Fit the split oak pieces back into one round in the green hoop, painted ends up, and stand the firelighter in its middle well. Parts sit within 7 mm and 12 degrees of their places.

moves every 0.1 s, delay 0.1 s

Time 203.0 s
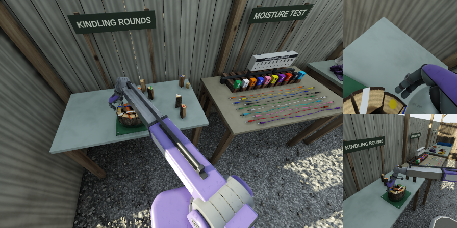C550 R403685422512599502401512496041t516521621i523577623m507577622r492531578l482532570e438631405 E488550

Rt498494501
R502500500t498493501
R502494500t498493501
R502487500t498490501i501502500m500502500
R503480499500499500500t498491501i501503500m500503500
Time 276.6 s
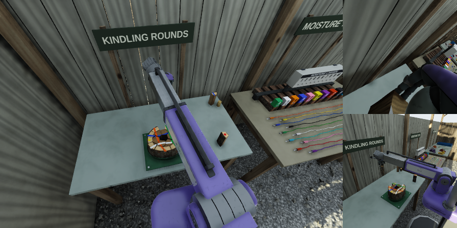C551 R493652438500600500581500558036t515519622i524571623m507570623r492528565l483531556e482605397 E488550

R480499481500478501500t506537485
R481499482500478501500
R481499482500478501500
R481498482500478500500
R481498481500477500500
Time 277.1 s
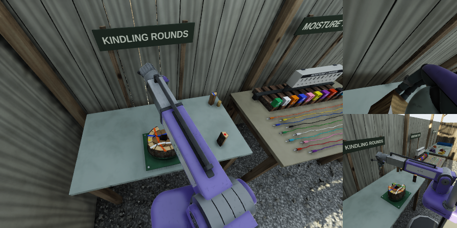C551 R483653430500600500556500583036t516519622i524572623m507570623r492528565l483531556e482605383 E488550

R481498481500478500500
R481499481500478501500
R481499482500478501500
R481499482500478501500
R482499482500478500500
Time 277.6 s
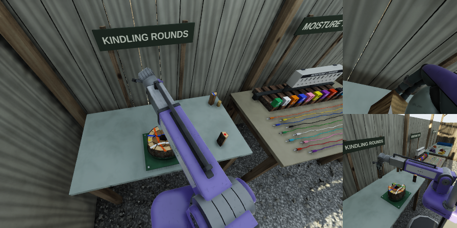C551 R474652422500600500522500598036t517519622i524572623m507570623r492528565l483531556e483605372 E488550

R481499482500478500500t503537486i497477494
R482498482500478500500
R481498482500478501500
R481498482500478501500
R481499482500477501500
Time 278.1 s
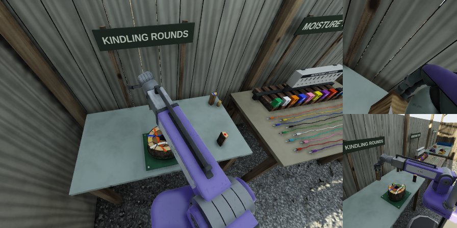C551 R464652414500600500486500599036t516519622i524571623m507570623r492528565l483531556e483605365 E488550

R481499482500477500500
R481499482500478500500
R481499482499478500500
R481498482499478501500
R482498482500478501500
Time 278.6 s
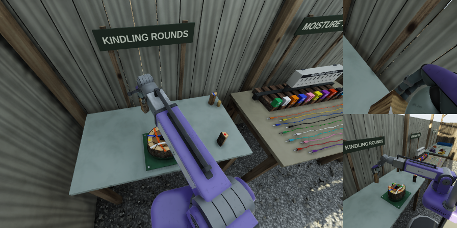C551 R455652405501600500452500588036t516519622i524571623m507570623r492528565l483531556e483605361 E488550

R481498482500478501500
R481499482500478500500
R481499483499478500500
R481499482499478500500
R481498482499477501500
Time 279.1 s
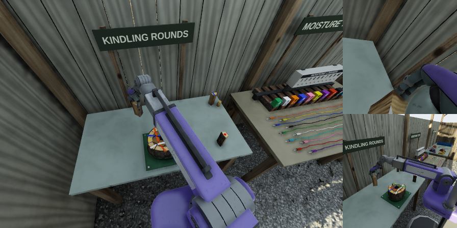C551 R445652397501600500424500565036t516519622i524571623m507570623r492528565l483531556e481605360 E488550

R482498482500478501500
R482499483500478501500
R481499482500478500500
R481499482500478500500
R481498482500477500500
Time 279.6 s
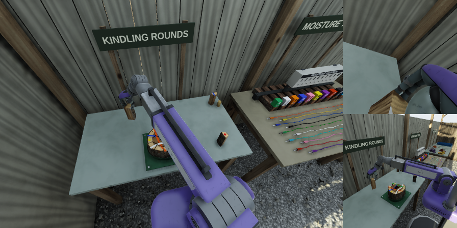C551 R436652389500600501406500534036t516519622i524571623m507570623r492528565l483531556e477605361 E488550

R481498483499478500500
R482498483499478500500
R484499485499481501500
R488499488500485501500
R493499492500491500500
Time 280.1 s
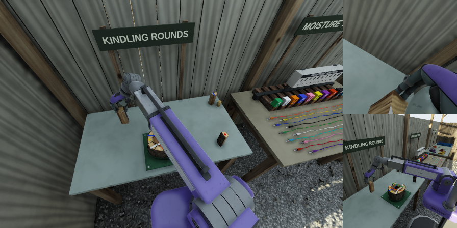C551 R427652382500600500400500500036t516519622i524571623m507570623r492528565l483531556e469605364 E488550

R497498496500496500500
hold
hold
hold
B499498500
B496491500
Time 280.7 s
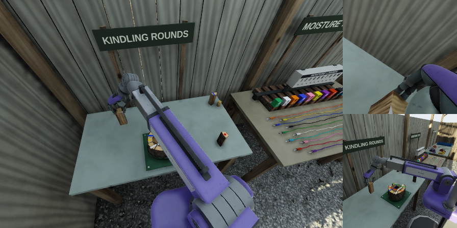C551 R425652380500600500400500495036t516519622i524571623m507570623r492528565l483531556e467605365 E488550

B492481500
B487471500
B483462500
B479454500
B476448500
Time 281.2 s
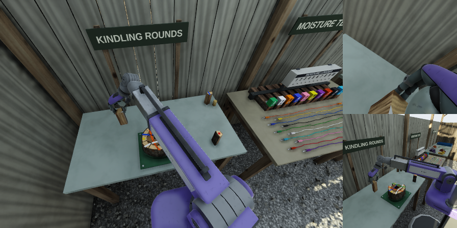C549 R428649383500600500400500495036t516519622i524571623m507570623r492528565l483531556e471602368 E488550

B473441500
B472438500
B471436500
B471435500
B471436500
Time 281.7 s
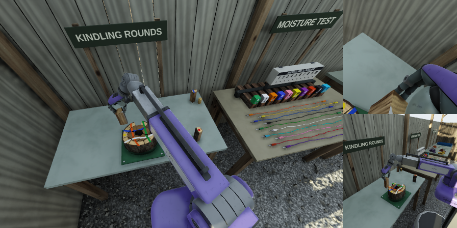C551 R429651378500600500400500494036t516519622i524571623m507570623r492528565l483531556e471603363 E488550

B472439500
B474443500
B477449501
R501499500 B481456501
B484465500
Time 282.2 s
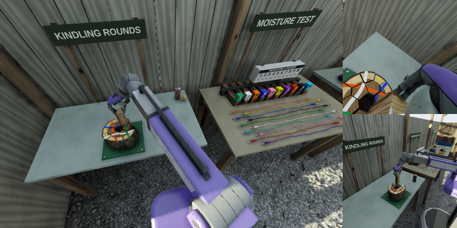C549 R423653386500600501400500495036t516519622i524571623m507570623r492528565l483531556e465606370 E488550

B489474500
B493485500
hold
hold
hold
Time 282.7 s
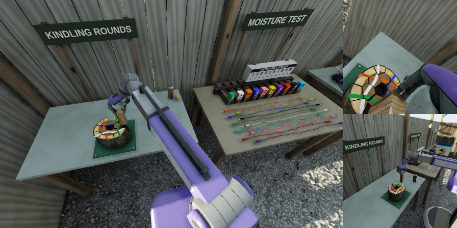C550 R423650383500600501400500495036t516519622i524571623m507570623r492528565l483531556e464603368 E488550

hold
hold
R500501499500502500500
R498505499499503500500
R498512499499503499500
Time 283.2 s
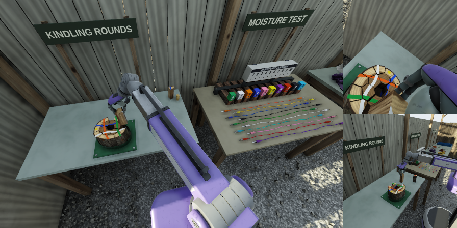C550 R423651383500600500400500495036t516519622i524571623m507570623r492528565l483531556e465603368 E488550

R499518500
R501523500500501501500
R502525499
R504526498499500504500
R505526497499500506500
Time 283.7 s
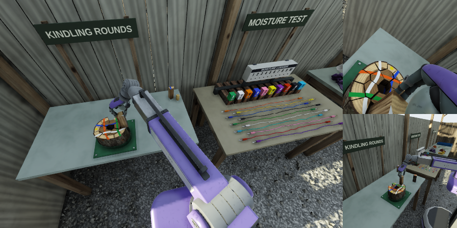C550 R422660383500600499400500498036t516519622i524571623m507570623r492528565l483531556e465611367 E488550

R505527497499500508500
R505526497499500507500
R503526497499500505500
R502526498
R501525499
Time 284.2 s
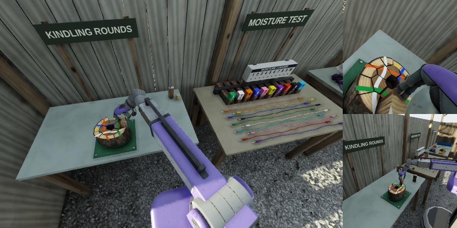C550 R423673382490599497400490498036t516519622i524571623m507570623r492528565l483531556e470624367 E488550

R501524500
R501519500
R502516499
R502510499
R502505499
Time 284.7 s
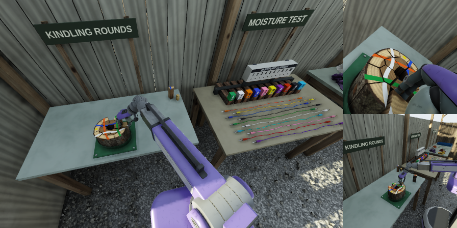C550 R423684382490599497401490498036t516519622i524571623m507570623r492528565l483531556e470634367 E488550

R501501500
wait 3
R501499499t502519495i499489498m499491497r500500499
Rt501500500i500501500m500499500r500501500l499500500
Rt500499500m500501500r499500500l499500500
Rr500500499l501500500
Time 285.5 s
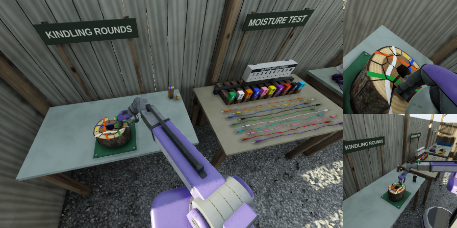C550 R423686382490599497401490498038t516518622i524572623m507570623r492529565l483531556e470635367 E488550

Rt500501500i500501500m500501500r500499500l501500500
Rt500500499i500501500m500502500
Rt500497500i500505500m500506500r500500501l500500501
Rt499496500i499508500m500509500r500501505l500500506
Rt499499500i499507499m499509500r500501506l500499507
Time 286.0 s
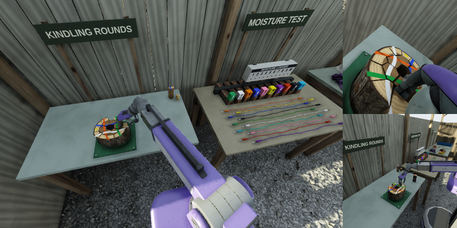C550 R423686382490599497401490498045t516515622i524576623m507573623r492528566l483531557e470635367 E488550

R501499500t499502500i499505499m499508500r500500506l499501507
R501499500t500503500r499502507l500501505
Rr499502505
R502498500i501500500r499502504l500501506
R503497500t500501500r500501502
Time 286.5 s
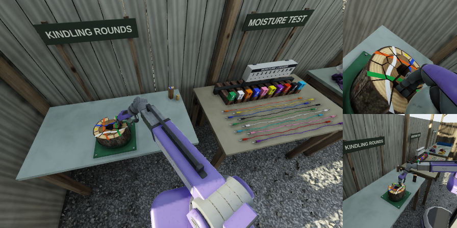C550 R423686382490599497401490498049t515516622i523581622m506579622r491530576l483531566e470635367 E488550

R503495500i500498500l500501503
R501492499i500497500m500502501l500501502
R498492498
R494494497m500500501
R492497497
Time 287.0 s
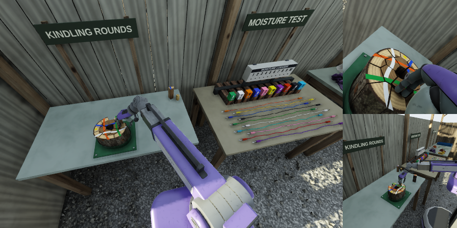C550 R423683382490599497401490498048t515517622i524579623m506580623r491531578l482532570e470633367 E488550

R493499498m500501500
R495500498
hold
hold
hold
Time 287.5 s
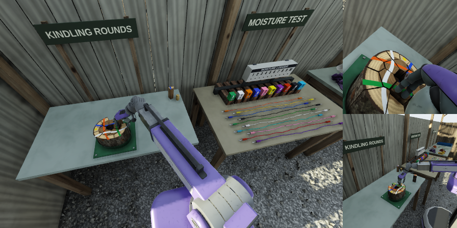C550 R420683381490599497401490498047t515517622i524578623m506579623r491531578l482532570e467633366 E488550

Rm500499500
hold
R501497500
R501491500
R502485500t500498500i500502500m500502500
R505480500
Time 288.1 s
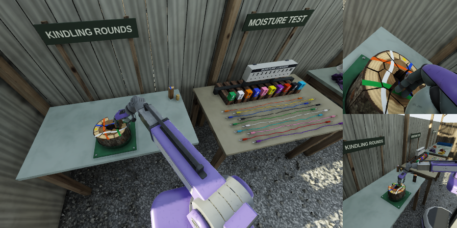C550 R420682381490599497401490498047t515517622i524578623m506579623r491531578l482532570e467632366 E488550

R510480500500499500500
R523486500500497500500
R537494501500495499500
R550499502500493498500
R556501503500493498500
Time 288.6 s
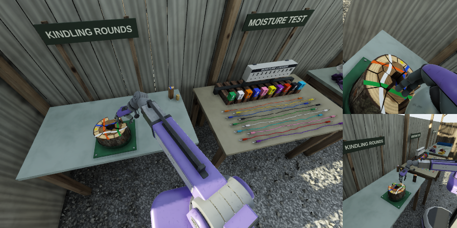C550 R428675381490599497401490495050t515515622i524580623m506581623r491531578l482532570e474627367 E488550

R558501503501492497500
R559501503501492497500
R559500503501492497500
R560500503501492497500
R559501503501492497500
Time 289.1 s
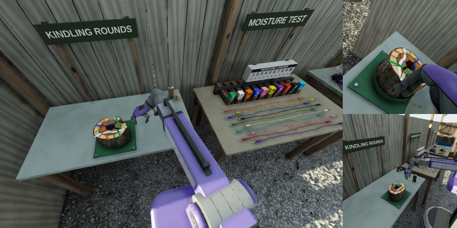C550 R454676383494600498402493483050t515515622i524580623m506581623r491531578l482532570e494626369 E488550

R560501503501492497500
R560501503501492497500
R559501503501492497500
R556501503501493497500
R551501502501493498500
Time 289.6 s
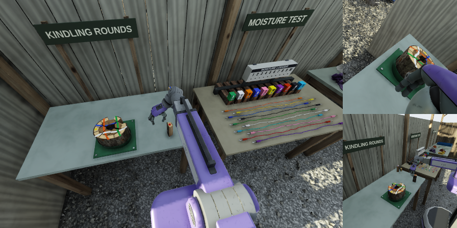C550 R481677385497600499404497471050t515515622i524580623m506581623r491531578l482532570e513626372 E488550

R538500501501495498500
R525500501
R512500501500498499500
R505500500
hold
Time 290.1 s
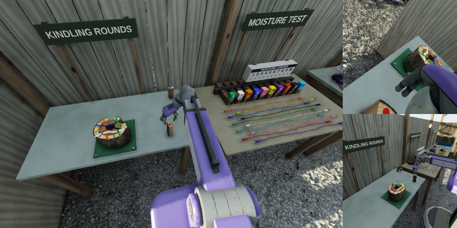C550 R497677385499600500407499464050t515515622i524580623m506581623r491531578l482532570e525625374 E488550

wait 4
R500500500
hold
hold
hold
R500505500500500499500t500502500i500497500m500498500
R500511501t500504500
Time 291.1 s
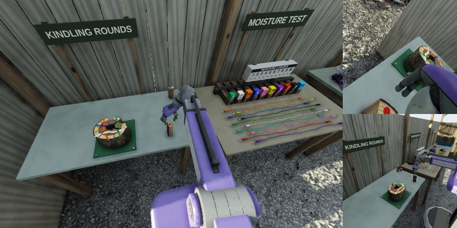C550 R497677386499600500407500463050t515515622i524580623m506581623r491531578l482532570e525626374 E488550

R500519501t501514498i499493500m500494499r500499497l500500499
R500523500t500502500i500498500m500498500r500500499l500500501
R501521499t500501500i500496500m500496500
R501515499t499502501i500494501m500494501r500500501
R501508500t500507500i500491500m500490500
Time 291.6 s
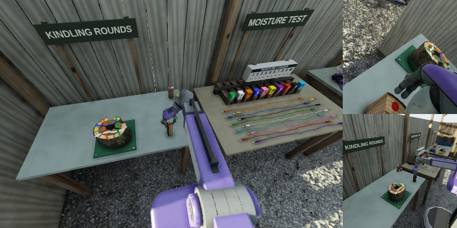C550 R497686386500600500407500463038t515521622i524574623m506575623r492531578l482532570e524632375 E488550

Rt500510500i500492500m500489500
Rt501509498i499494499m500497499r500500498
Rt503523492i498487497m500492496r500499496l501500497
Rt504535484i498481495m499485493l502499496
Rt505536483i498479494m499483492r500499496
Rt505536484i497477494m499481493r500499496l502499496
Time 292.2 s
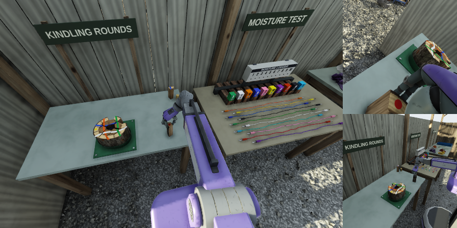C550 R497688386500600500407500463029t515525622i524570623m506570623r492531576l483531567e524634375 E488550

Rt505536484r500499496l501499496
Rm500482493r500499496l501499496
Rt505537483r500499496l501499496
Rr500499496
Rr500499496l500500498
Rr500499496
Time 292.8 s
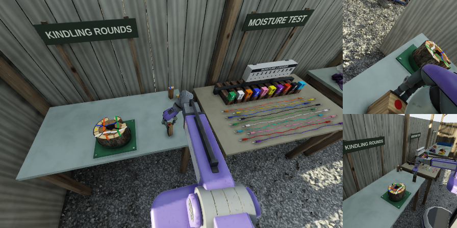C550 R497688386500600500407500463029t515525622i523569623m506569623r492529569l484529560e524634375 E488550

R501497499
R501492499r500500496l500501499
R500481499
R500467499
R501454498501500501500
R502445496503500501500
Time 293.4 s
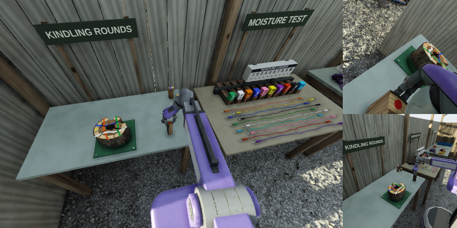C550 R497682386500600500407500463029t515525622i523569623m506569623r492528565l483530557e524629374 E488550

R503442493506501502500r500501498l501501500
R502442489508501503500
R495450489509504504500
R483464493507509503500
R469479500504515502500
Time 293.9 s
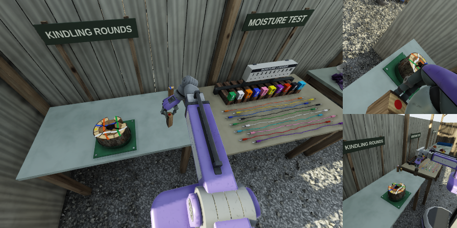C550 R497656383497599510406501465029t515525622i523569623m506569623r492529565l483531557e526608366 E488550

R459490505501519501500
R454497510498521500500
R453499513495522500500
R454499517493521500500
R458499519491520501500
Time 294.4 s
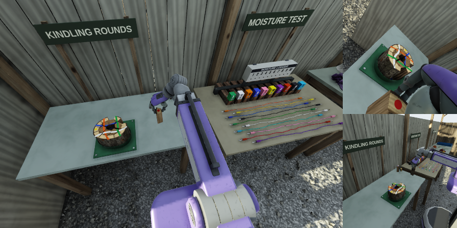C550 R479651386500599511400501494029t515525622i523569623m506569623r492529564l483531557e512604362 E488550

R460499518491520502500
R459500514495521502500
R457500509499522501500
R455500507500522500500
R455500507501522500500
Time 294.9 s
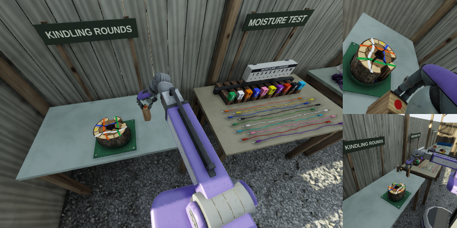C550 R458651392501600500404501527029t515525622i523569623m506569623r492529564l483531557e495604365 E488550

R455500508501523501500
R456500508501523501500
R456500508501523501500
R455500508501522500500
R455500507501522500500
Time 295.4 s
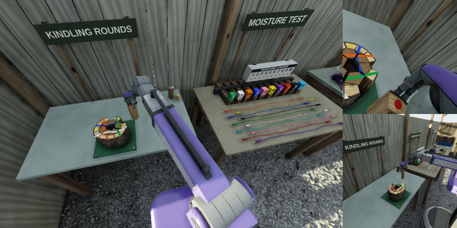C550 R437651396501600499419501559029t515525622i523569623m506569623r492529564l483531557e475604362 E488550

R455500507500522500500
R456499507501522501500
R456499508501522501500
R456499507501522501500
R456499507500522500500
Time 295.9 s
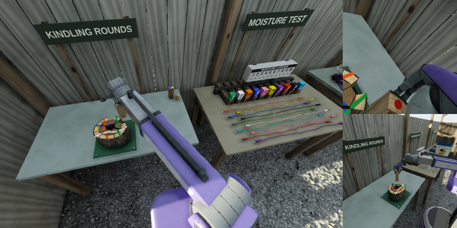C550 R416652400501600500445501584029t515525622i523569623m506569623r492529564l483531557e451604360 E488550

R456499507500522500500
R462499506501519500500
R470499505501515501500
R483498502500510501500
R493498501
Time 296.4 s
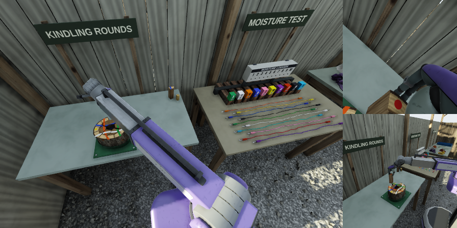C550 R397652403501600500475500597029t515525622i523569623m506569623r492529564l483531557e427604361 E488550

R499498500500501500500
hold
R501499499
hold
hold
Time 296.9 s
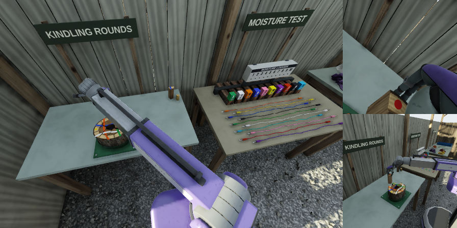C550 R395652404500600500479500598029t515525622i523569623m506569623r492529564l483531557e423604361 E488550

R502498499
hold
R502498499
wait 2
R501501499500500501500
R501504499500499502500
R501512499t504537483m500483494r499500498
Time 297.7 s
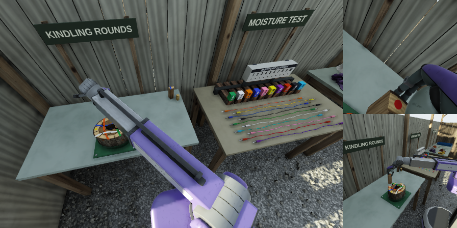C550 R395653403500600500478500598029t515525622i523569623m506569623r492529564l483531557e424604361 E488550

R501518499
R501523499
R501524498499500499500
R501526497496500498500
R500526496495500497500
